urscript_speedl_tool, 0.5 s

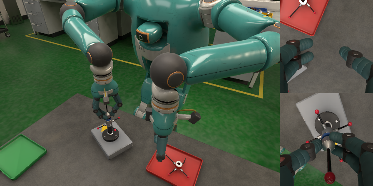R -120 460 501, 0 100 0, -96 0 -27, 9, tips 0 -13 145, 12 12 146, -12 14 146. L 54 410 311, 0 100 -1, -13 -1 -99, 39, tips 0 29 146, 12 -28 147, -12 -27 146. Base. Camera 613, 0 59 81, 100 1 0

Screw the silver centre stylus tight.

speedl(in_tool([0.004, 0.002, -0.001, 0.01, 0.00, 2.07]), a=5) # right
rq_move(255) # right
set_thumb([0.000, 0.005, -0.003]) # right
set_index([0.000, -0.004, -0.002]) # right
set_middle([0.000, -0.005, -0.001]) # right
speedl(in_tool([0.000, 0.000, 0.000, 0.00, 0.00, 0.00]), a=5) # left
rq_move(175) # left
set_thumb([0.000, 0.000, 0.000]) # left
set_index([0.000, 0.000, 0.000]) # left
set_middle([0.000, 0.000, 0.000]) # left
set_base([0.000, 0.000, 0.000])
